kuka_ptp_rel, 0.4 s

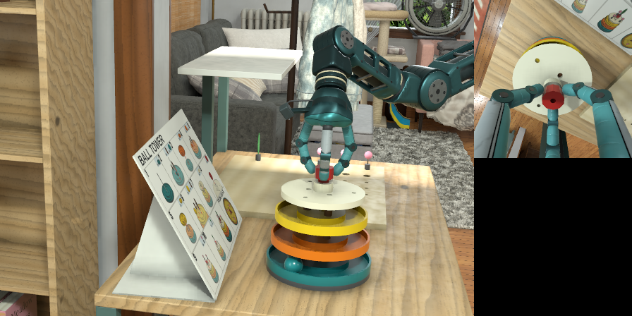R joints -40 63 56 30 -92 135, 509 435 210, 1 -1 -100, 6 -100 1, 35, tips 0 -26 152, 23 13 152, -22 13 152. Torso joints 615. Base. Camera 431 1729 585, 18 -95 -27, -98 -20 3

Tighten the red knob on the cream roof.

PTP_REL {A1 1.02, A2 9.51, A3 -21.85, A4 7.01, A5 -4.72, A6 -26.89}
GRIP(22.4)
SET_thumb({thumb_x 0.0, thumb_y 6.4, thumb_z -2.7})
SET_index({index_x -9.4, index_y -5.1, index_z -3.2})
SET_middle({middle_x 9.7, middle_y -6.3, middle_z -3.1})
